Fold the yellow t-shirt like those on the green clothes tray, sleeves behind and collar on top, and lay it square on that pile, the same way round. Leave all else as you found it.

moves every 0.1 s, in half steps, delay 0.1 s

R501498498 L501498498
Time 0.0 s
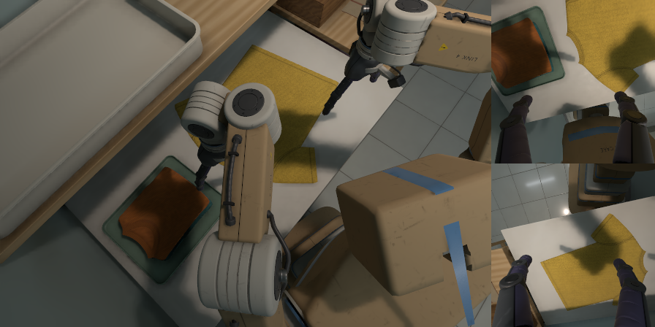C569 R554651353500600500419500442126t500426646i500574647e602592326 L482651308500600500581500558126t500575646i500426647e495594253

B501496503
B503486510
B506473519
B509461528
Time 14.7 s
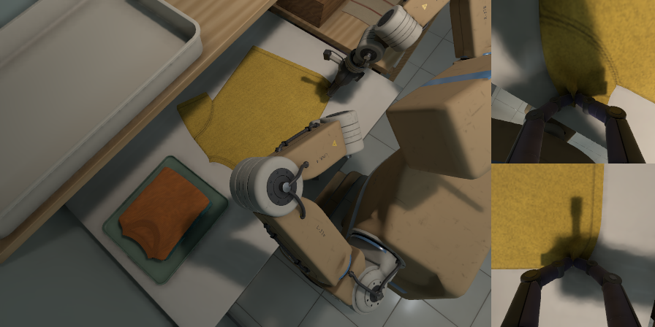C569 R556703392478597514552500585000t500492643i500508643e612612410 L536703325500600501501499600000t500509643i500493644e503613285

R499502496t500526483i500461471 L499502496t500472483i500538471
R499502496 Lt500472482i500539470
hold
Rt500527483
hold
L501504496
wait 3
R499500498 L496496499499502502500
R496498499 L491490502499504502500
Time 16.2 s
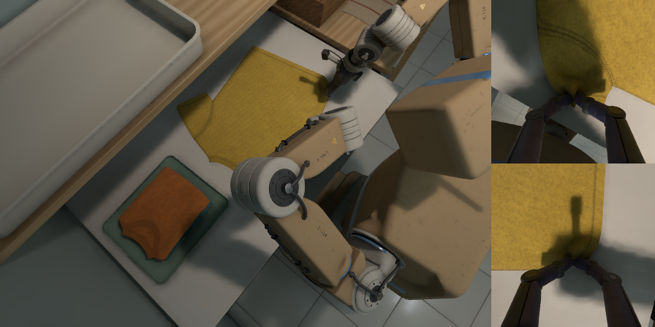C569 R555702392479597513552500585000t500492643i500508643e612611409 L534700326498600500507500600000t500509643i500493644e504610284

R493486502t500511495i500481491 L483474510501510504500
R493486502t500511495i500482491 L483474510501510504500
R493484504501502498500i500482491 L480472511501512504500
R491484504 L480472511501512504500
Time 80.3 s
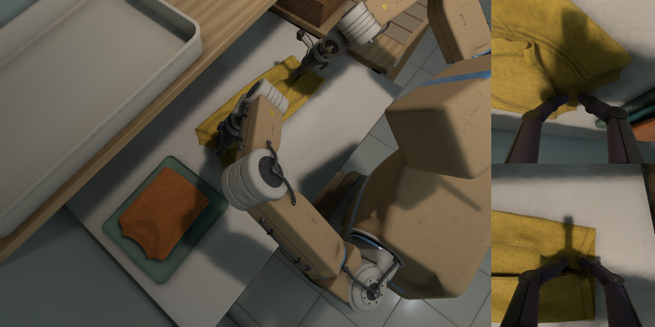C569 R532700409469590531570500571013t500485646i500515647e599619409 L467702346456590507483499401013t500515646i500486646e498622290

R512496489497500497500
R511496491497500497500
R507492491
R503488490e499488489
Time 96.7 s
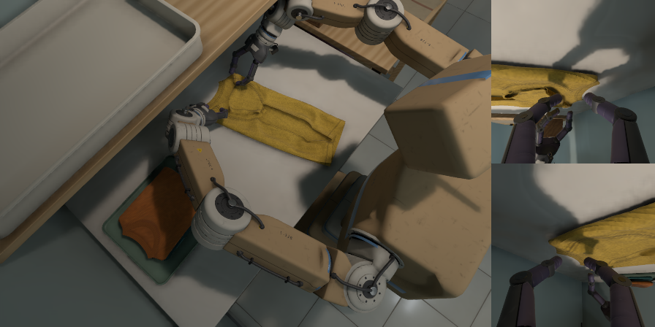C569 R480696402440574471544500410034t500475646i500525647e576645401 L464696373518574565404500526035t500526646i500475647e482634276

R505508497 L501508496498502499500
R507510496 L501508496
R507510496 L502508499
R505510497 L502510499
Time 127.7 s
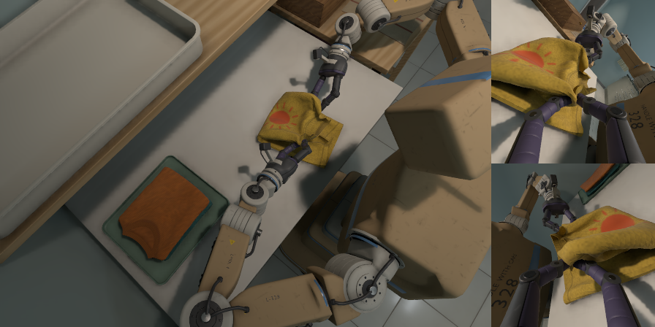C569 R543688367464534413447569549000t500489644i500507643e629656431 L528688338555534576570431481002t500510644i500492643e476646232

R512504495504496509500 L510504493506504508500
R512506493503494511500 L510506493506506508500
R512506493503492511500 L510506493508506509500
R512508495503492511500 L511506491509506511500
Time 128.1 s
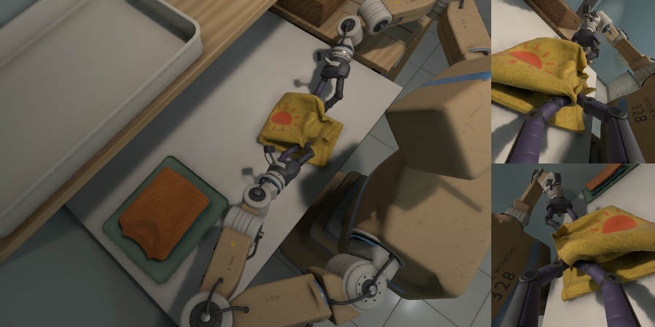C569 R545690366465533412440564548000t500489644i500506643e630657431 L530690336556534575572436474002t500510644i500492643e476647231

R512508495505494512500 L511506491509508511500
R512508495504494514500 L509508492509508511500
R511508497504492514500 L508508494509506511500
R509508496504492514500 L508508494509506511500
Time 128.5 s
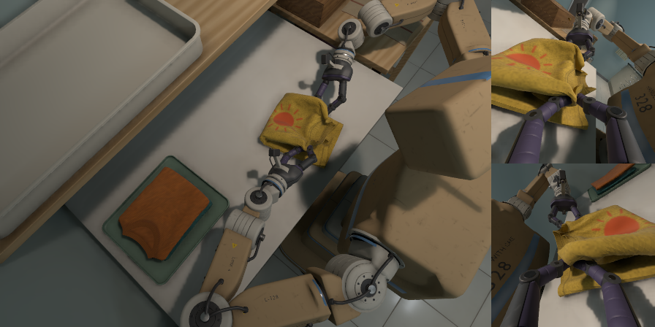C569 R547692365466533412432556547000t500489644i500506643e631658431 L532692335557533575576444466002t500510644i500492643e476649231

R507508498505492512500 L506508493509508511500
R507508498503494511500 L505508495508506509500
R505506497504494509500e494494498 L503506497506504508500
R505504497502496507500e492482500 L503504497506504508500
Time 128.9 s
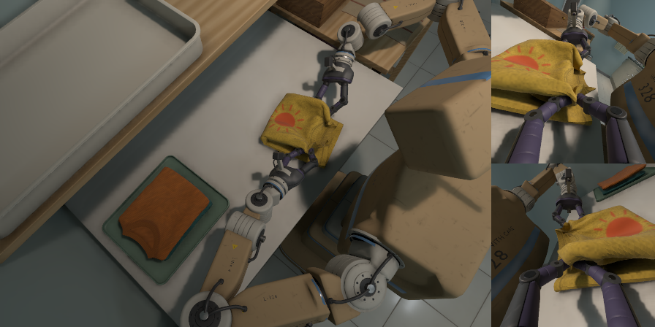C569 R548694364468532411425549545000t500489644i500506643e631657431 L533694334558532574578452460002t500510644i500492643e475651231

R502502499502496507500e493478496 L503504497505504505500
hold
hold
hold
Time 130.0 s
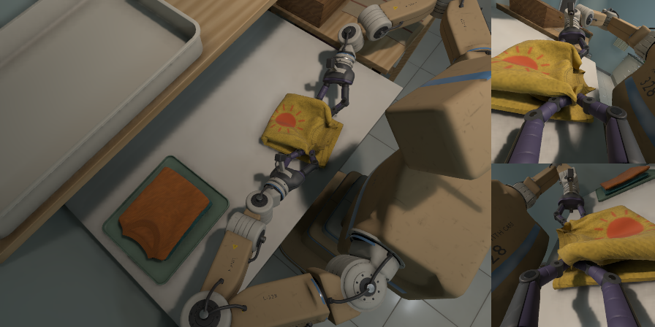C569 R549695364468532411424548545001t500489644i500507643e631655431 L533695333559532574578454458002t500511644i500492643e475651231

R507498498497502497500t500513494i500483492 L505498495501500498500t500486494i500519491
R505498497t500501499i500499499 L505498495501500498500t500498499i500503499
R505500497498502499500t500494502i500510503 L505500495t500506502i500491503
R507500498498502499500t500490501i500514503 L505500495501498498500t500510501i500487503
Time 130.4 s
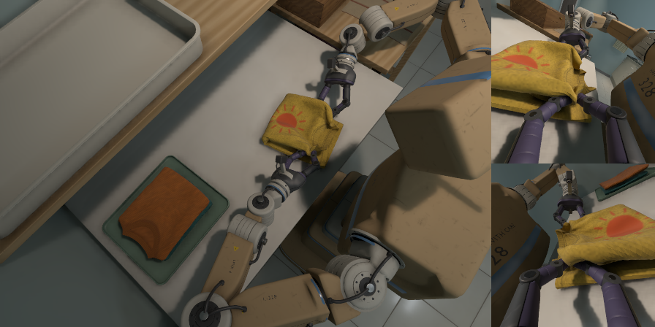C569 R550695364467531411426550545004t500488645i500508644e632656431 L534695333559531575578453459005t500513645i500491644e475652230

R507498498499502498500t500489502i500515503 L505498495t500511501i500486503
R507498498499502498500t500493501i500509502 L505498495
R505498497499502498500t500496500i500505500 L504498495501500498500
R505498497497504497500t500496500i500504500 L503500497t500503500i500496500
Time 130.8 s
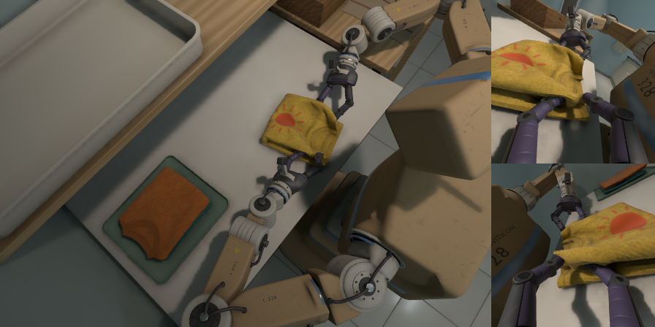C569 R551695364466530411427552545028t500477646i500522647e634656431 L535695332559530575577452459029t500523646i500478647e476653229

R507498498 L505500497501498498500
R507498498498502499500 L505498495t500502500
R504498499501502498500 L504498495498500499500
R504498501 L500498494496500501500
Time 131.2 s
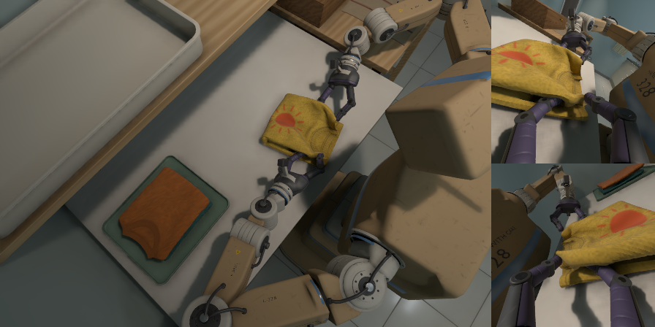C569 R552695364465530411429554546034t500474646i500525647e636657431 L535695331558530576577451460034t500526646i500475647e476654229

R506496508503502497500 L498496493495500503500
R507496510505504495500 L496494491493502504500
R509496513508504494500 L497494489490502506500
R510494515509504492500 L496494486488502507500
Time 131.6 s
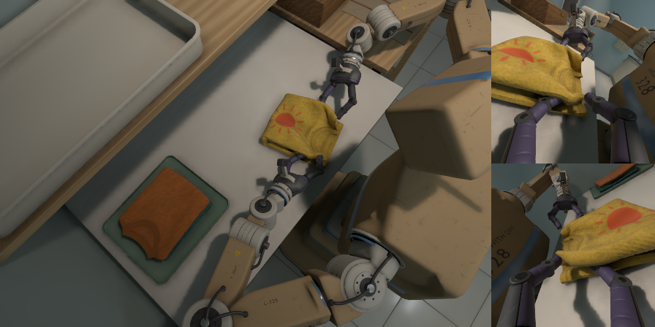C569 R553695366464533413432554549034t500474646i500525647e637656431 L535695330558534574578451461034t500526646i500475647e476652228

R512494518511506491500 L494494486485502508500
R512494518511506491500 L492494485485502508500
R512494518511506491500 L492494483483502508500
R511494520511506491500 L490494483483502508500
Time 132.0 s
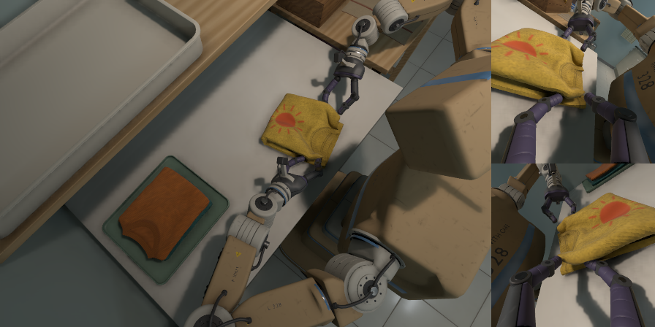C569 R555695370462543418438555557034t500474646i500525647e641652431 L533694326556547568581451466034t500526646i500475647e478645226

R511494520511506491500 L492494483485504508500
R512494518511506491500 L492494483485504508500
R512496518510506493500 L494496484485502508500
R510496515509504492500 L494496486485500508500
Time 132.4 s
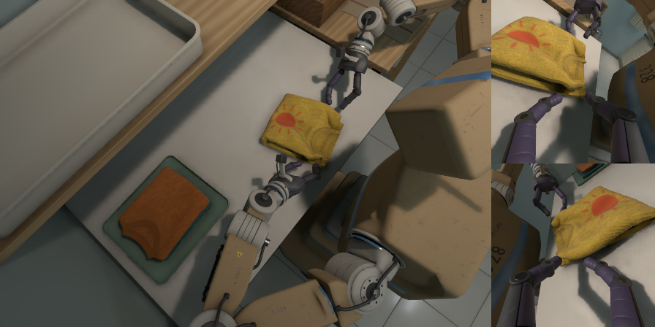C569 R558694375462551423445554564034t500474646i500525647e644649430 L531694323555557561583453470034t500526646i500475647e479640226

R509494513508504494500 L495494488488502507500
R507494510508504494500e501480496 L494494490490502506500
R504496507e497486497 L498496493
R503498503503500497500 L500498494495500503500
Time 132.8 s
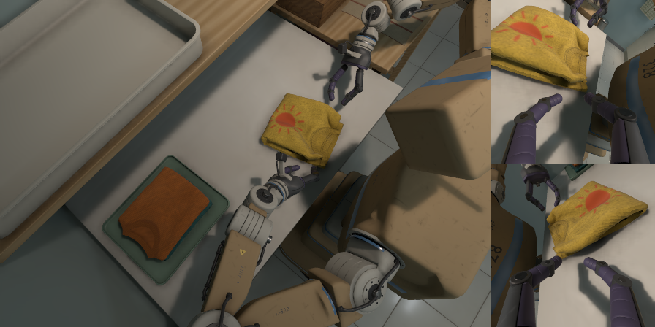C569 R559694378462557427449553568034t500474646i500525647e645646429 L529694321553563557584454473034t500526646i500475647e480637226

R502498501
hold
hold
hold
B497499503
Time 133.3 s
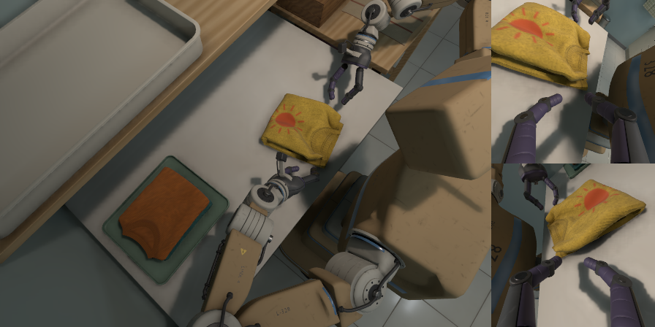C569 R559694378463557427449553568034t500474646i500525647e645646429 L529694320552565556585454474034t500526646i500475647e480636227

B488496510
B476491521
B463486531
B454483539
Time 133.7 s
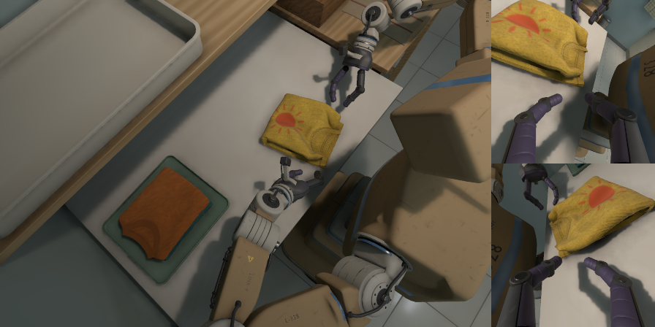C569 R563694374466558426446553566034t500474646i500525647e647646429 L535694315550564558586454477034t500526646i500475647e494636217

B447480545
B443478549
B441477550
B444479548
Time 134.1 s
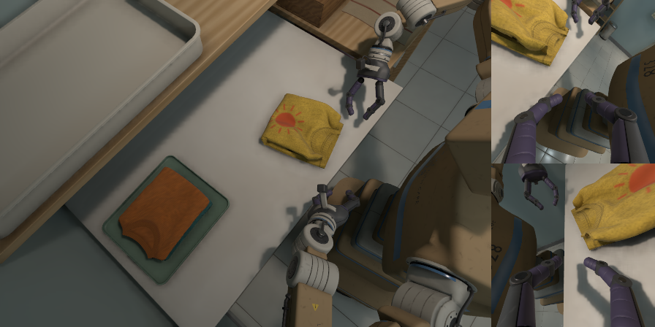C569 R576694361476558422438553558034t500474646i500525647e652646427 L557694299542564564588454489034t500526646i500475647e531636196

B452482542
B460485535
B470489525
B483494514
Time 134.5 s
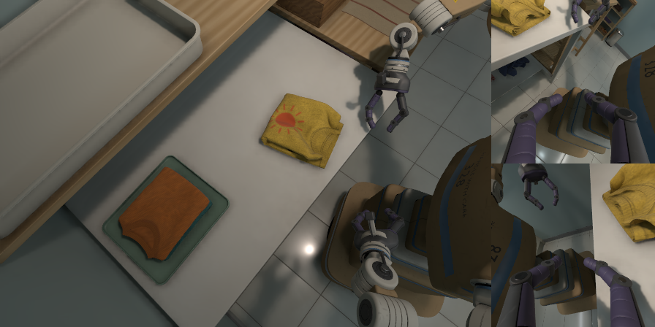C569 R589694352486557419431553550034t500474646i500525647e656646426 L578694288534565569589454500034t500526646i500475647e560636184

hold
hold
hold
hold
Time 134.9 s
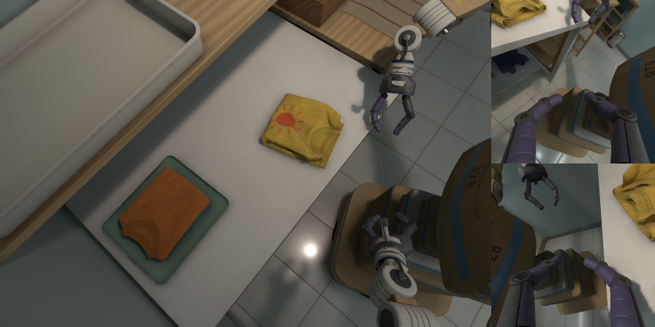C569 R590694351487557419431553549034t500474646i500525647e656646426 L580694287533565569589454501034t500526646i500475647e563636183

hold
hold
hold
R500492500t500498500i500502500
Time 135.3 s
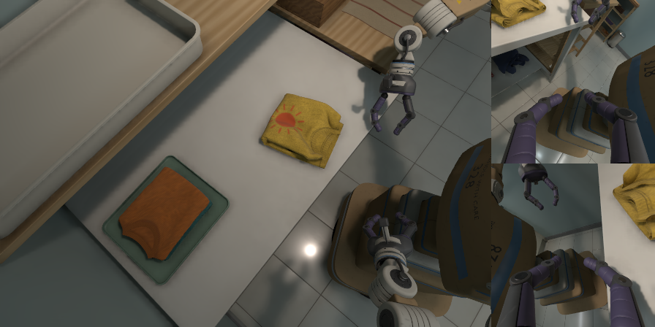C569 R591694351487557419431553549034t500474646i500525647e657646426 L580694287533565569589454501034t500526646i500475647e563636183

R498486499501500502500t500496500i500505500
R496482501503498503500
R493480502503498503500t500495500i500505500
R487476502505500504500t500497500
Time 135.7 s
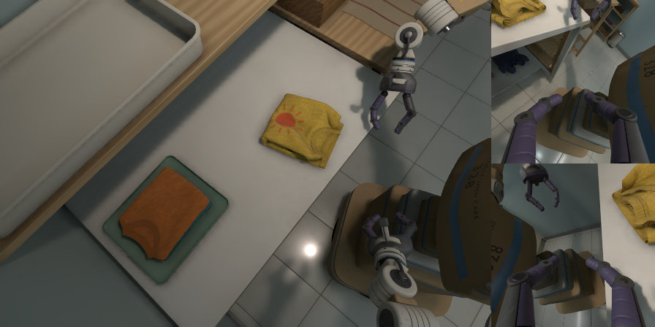C569 R590691352487559420429551549043t500470646i500529647e656644426 L580694287533565569589454501034t500526646i500475647e563636183

R483476501505500504500t500496500i500504500
R479474502505498504500
R472472502505498505500t500496500i500505500
R466472503505498505500
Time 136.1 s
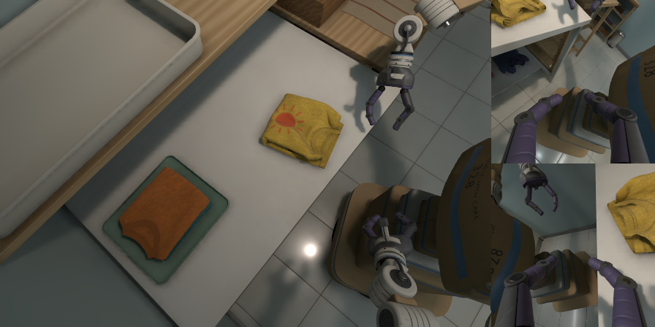C569 R584686352486561422427547550050t500466646i500533647e652641424 L580694287533565569589454501034t500526646i500475647e563636183

R460472503507498506500t500495500i500505500
R456474502507498506500
R452476501507500506500t500495500i500504500
R446476501507500506500t500497500i500503500
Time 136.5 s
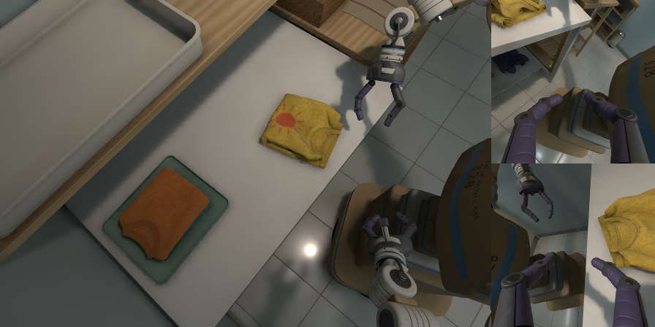C569 R575681353484564425425542551060t500461646i500538647e644636421 L580694287533565569589454501034t500526646i500475647e563636183

R441478502506498508500t500496500i500504500
R439482503508498509500
R439484501509498507500t500496500i500505500
R437486501509500507500e452470455
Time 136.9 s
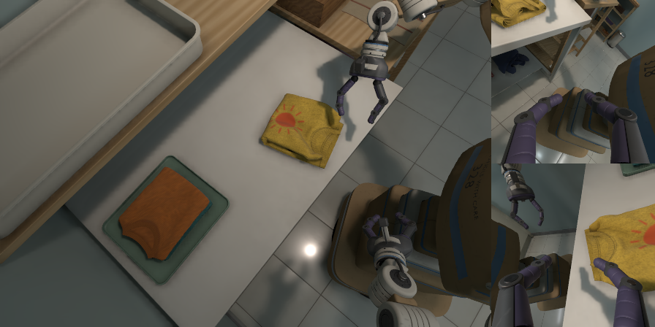C569 R561677354483567428422536552068t500457646i500541647e634631413 L580694287533565569589454501034t500526646i500475647e563636183

R437490501508500509500t500496500i500505500e457470454
R439494501508498509500e456480456
R442496500508498509500t500496500i500505500e453488453
R446502501508500509500t500497500i500503500e456496456
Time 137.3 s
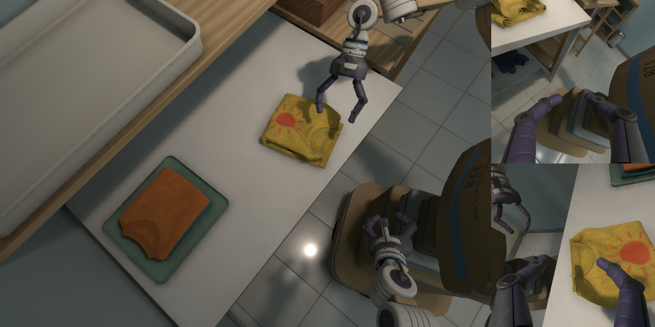C569 R547676355481570432420528552076t500453646i500546647e624625404 L580694287533565569589454501034t500526646i500475647e563636183

R450504500508500509500t500495500i500504500e461502462
R454510501508498509500t500497500i500503500e460508464
R460512501506498508500t500496500i500505500e466510467
R465516500506498508500e470514473
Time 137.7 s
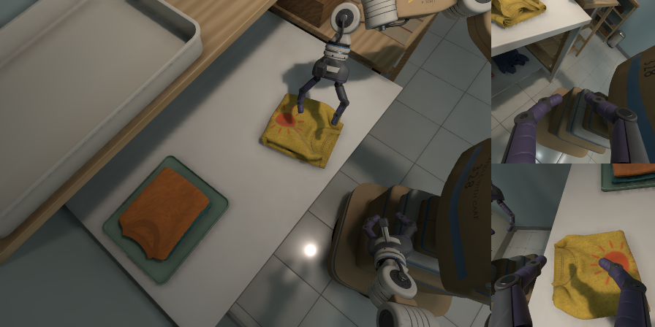C569 R536679355478573435417521552085t500449646i500550647e617626396 L580694287533565569589454501034t500526646i500475647e563636183

R471518500508500509500t500496500i500505500e474516476
R475520499508500509500i500503500
R480522498506498508500
R485524500507498506500
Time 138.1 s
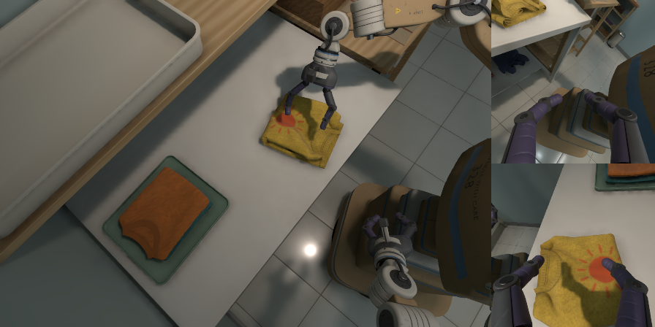C569 R530684355475575439416514552093t500445646i500554647e612629392 L580694287533565569589454501034t500526646i500475647e563636183

R489524501507500506500
R492524500507500506500
R496524499507498506500
R498522499507498506500
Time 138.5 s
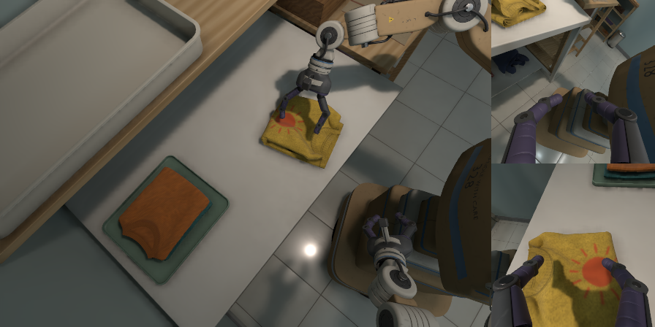C569 R528689355473577442415509552093t500445646i500554647e611630391 L580694287533565569589454501034t500526646i500475647e563636183

R500522500505498505500
R502520501505498505500
R502520501505500505500
R502516501503500503500
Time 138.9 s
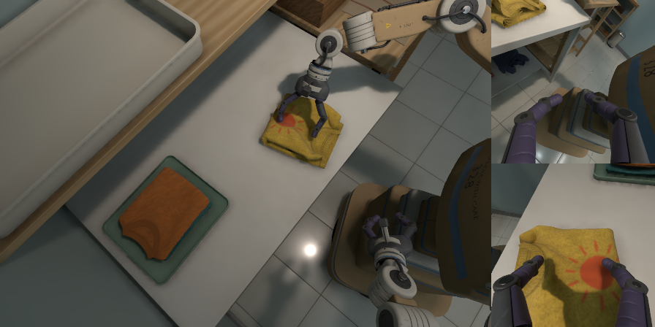C569 R527695355470578445414503551093t500445646i500554647e611631391 L580694287533564569589454501034t500526646i500475647e563636183

R502514501503500503500
R502512501503500503500
R504508501
R504504501
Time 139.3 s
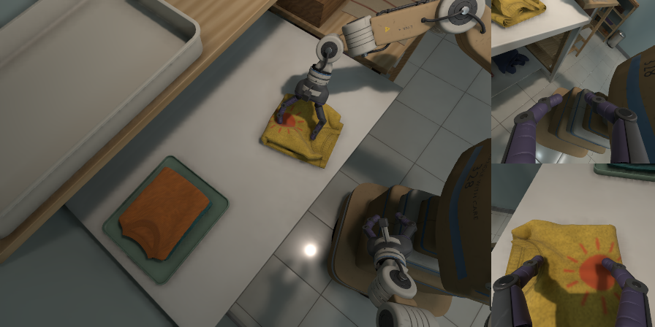C569 R527698355469579447414501551093t500445646i500554647e610631391 L580694287533564569589454501034t500526646i500475647e563636183

hold
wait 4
R504496499
hold
hold
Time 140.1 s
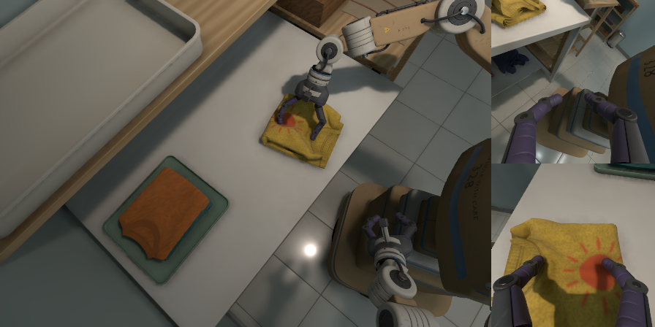C569 R527698355469579447414501551093t500445646i500554647e611631392 L580694287533564569589454501034t500526646i500475647e563636183

hold
R504498501
R504500501
R504502501
R502504501
R502502501
